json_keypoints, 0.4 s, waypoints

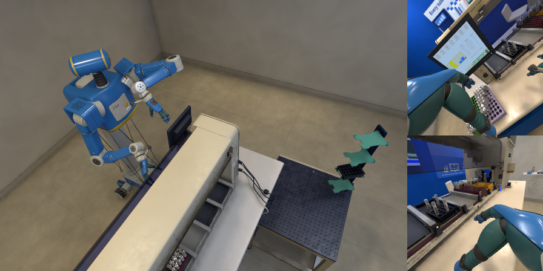R 538 -249 373, 69 16 -71, 23 -97 0, 96, tips 15 -12 123, 24 102 126, 7 106 125. L 442 10 616, 0 0 -100, -100 0 0, 96, tips 15 12 123, 21 -106 124, 4 -106 125. Base. Camera 1296 -769 1693, -37 54 -76, 88 47 -9
{"right": {"points": [455.7, -268.7, 458.0, 525.0, -192.9, 373.1, 551.7, -305.7, 373.3], "thumb": [14.9, -11.9, 122.7], "index": [23.5, 101.8, 125.6], "middle": [6.6, 106.5, 125.2]}, "left": {"points": [442.4, 9.8, 736.3, 384.1, 10.0, 616.4, 500.1, 10.0, 616.1], "thumb": [15.2, 12.0, 123.1], "index": [21.2, -105.6, 124.2], "middle": [4.0, -106.2, 125.3]}, "base": [0.0, 0.0, 0.000]}

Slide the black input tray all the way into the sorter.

{"done": true}
